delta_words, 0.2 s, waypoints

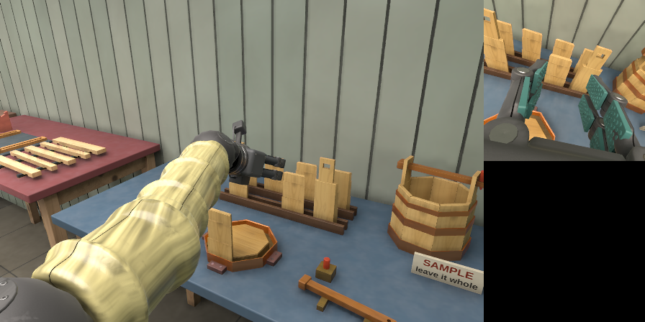R 50 325 777, 49 44 76, 84 1 -54, 55. Camera 563, -1 37 93, 100 3 0

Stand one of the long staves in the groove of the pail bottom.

R right 98 up 10 away 57 tipaway 0
